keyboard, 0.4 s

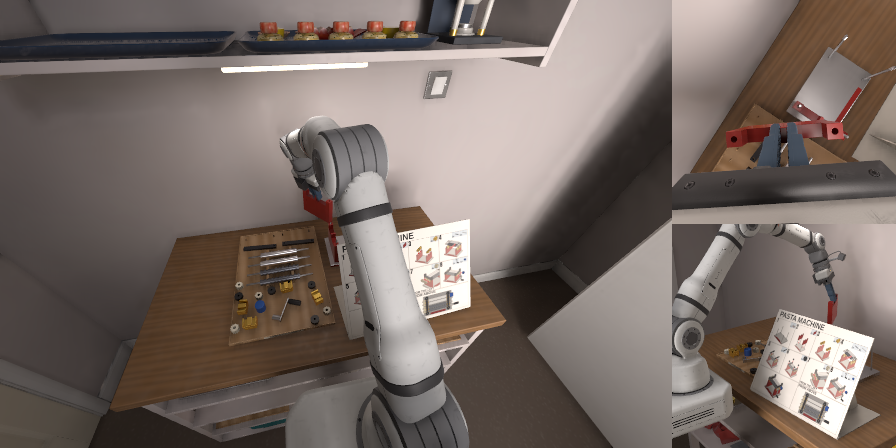R -67 501 711, 21 95 24, 76 -1 -65, 8. Base. Camera 1608, 0 67 74, 100 0 0

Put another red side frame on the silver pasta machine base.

> d82 r10 s6 e16 l1 x8
